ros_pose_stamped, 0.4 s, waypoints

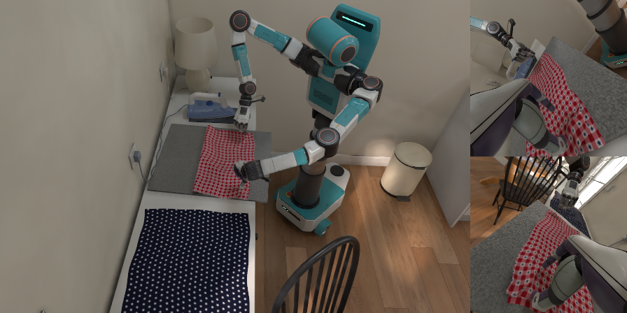R 372 -233 74, 1 0 -100, 82 57 1, 30, tips 17 3 122, 21 59 122, 7 36 87, -9 31 82, -19 33 74. L 615 -3 74, 22 -25 -94, 69 72 -3, 31, tips 16 -2 122, 21 -59 122, 7 -36 87, -9 -31 79, -19 -32 72. Camera 1374 751 1309, -48 -51 -71, -74 67 2
right_pose: {position: {x: 0.3724, y: -0.2328, z: 0.0739}, orientation: {x: 0.462, y: 0.887, z: 0.001, w: 0.005}}
right_gripper: {position: 0.0301}
right_thumb: {thumb_x: 0.0165, thumb_y: 0.0025, thumb_z: 0.1223}
right_index: {index_x: 0.0209, index_y: 0.0591, index_z: 0.1221}
right_middle: {middle_x: 0.0066, middle_y: 0.0361, middle_z: 0.0866}
right_ring: {ring_x: -0.0087, ring_y: 0.0315, ring_z: 0.0816}
right_little: {little_x: -0.0189, little_y: 0.0328, little_z: 0.0742}
left_pose: {position: {x: 0.6152, y: -0.0034, z: 0.0744}, orientation: {x: 0.365, y: 0.916, z: -0.075, w: 0.150}}
left_gripper: {position: 0.0307}
left_thumb: {thumb_x: 0.0164, thumb_y: -0.0019, thumb_z: 0.1218}
left_index: {index_x: 0.0211, index_y: -0.0593, index_z: 0.1219}
left_middle: {middle_x: 0.0066, middle_y: -0.0360, middle_z: 0.0866}
left_ring: {ring_x: -0.0086, ring_y: -0.0312, ring_z: 0.0786}
left_little: {little_x: -0.0189, little_y: -0.0324, little_z: 0.0720}

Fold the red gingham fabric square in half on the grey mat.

right_pose: {position: {x: 0.4204, y: -0.2719, z: 0.0824}, orientation: {x: 0.462, y: 0.887, z: 0.001, w: 0.004}}
right_gripper: {position: 0.0303}
right_thumb: {thumb_x: 0.0165, thumb_y: 0.0022, thumb_z: 0.1223}
right_index: {index_x: 0.0209, index_y: 0.0589, index_z: 0.1223}
right_middle: {middle_x: 0.0066, middle_y: 0.0360, middle_z: 0.0865}
right_ring: {ring_x: -0.0087, ring_y: 0.0312, ring_z: 0.0810}
right_little: {little_x: -0.0184, little_y: 0.0332, little_z: 0.0747}
left_pose: {position: {x: 0.6094, y: -0.0019, z: 0.0767}, orientation: {x: 0.347, y: 0.919, z: -0.098, w: 0.157}}
left_gripper: {position: 0.0306}
left_thumb: {thumb_x: 0.0161, thumb_y: -0.0021, thumb_z: 0.1219}
left_index: {index_x: 0.0205, index_y: -0.0590, index_z: 0.1221}
left_middle: {middle_x: 0.0067, middle_y: -0.0360, middle_z: 0.0865}
left_ring: {ring_x: -0.0086, ring_y: -0.0310, ring_z: 0.0780}
left_little: {little_x: -0.0175, little_y: -0.0330, little_z: 0.0719}
